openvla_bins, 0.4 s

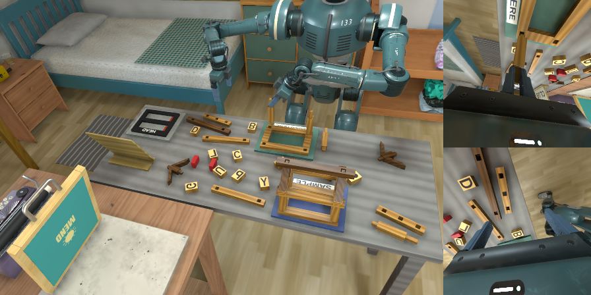R 6 -250 1437, 12 70 71, 45 -67 59, 110. L 207 -184 1327, -42 49 77, -35 69 -63, 11. Base. Camera 1001, -12 -70 -70

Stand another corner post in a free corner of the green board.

128 128 128 128 128 128 255 126 130 135 127 124 127 0 128 128 128
